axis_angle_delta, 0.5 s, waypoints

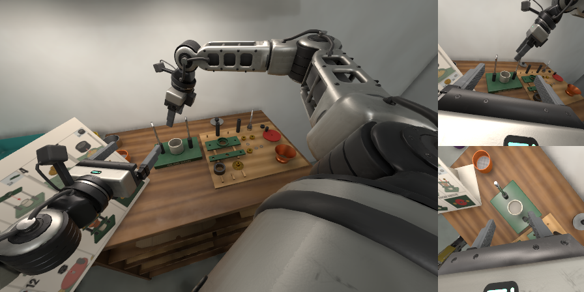R 532 -260 210, 33 21 -92, 56 -83 1, 70. L 431 -88 241, 63 -76 -17, -77 -64 0, 106. Base. Head -44 44. Camera 99 -57 503, 52 -50 -69, -70 -72 0

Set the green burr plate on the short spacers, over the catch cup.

right position: -4.2 -9.4 0.5; rotation: -0.41 0.49 0.76 19.5; gripper: 7.2
left position: 0.0 0.0 0.0
base: 0.0 0.0 0.0
